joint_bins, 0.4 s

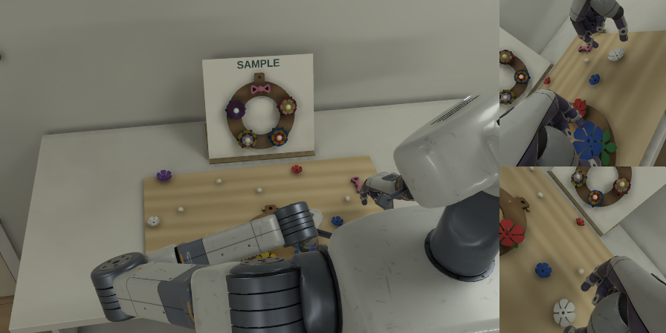R joints 72 51 -101 124 -150 60 -108, 468 -130 67, 1 0 -100, 94 33 1, 34, tips 15 13 124, 15 80 125, 6 44 74, -10 40 66, -21 39 60. L joints 40 41 -73 134 21 -79 54, 386 56 72, 1 0 -100, -87 49 0, 28, tips 15 -16 124, 15 -74 125, 7 -43 71, -10 -41 63, -22 -40 57. Torso joints 769. Base. Camera -257 317 1006, 69 -13 -71, -16 -99 3

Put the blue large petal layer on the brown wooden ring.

116 125 125 118 113 121 132 81 129 129 128 129 126 128 128 128 129 128 128 128 128 128 128 123 129 126 124 122 134 128 66 128 128 128 128 128 128 128 128 128 128 128 128 128 128 128 128 128 128 128
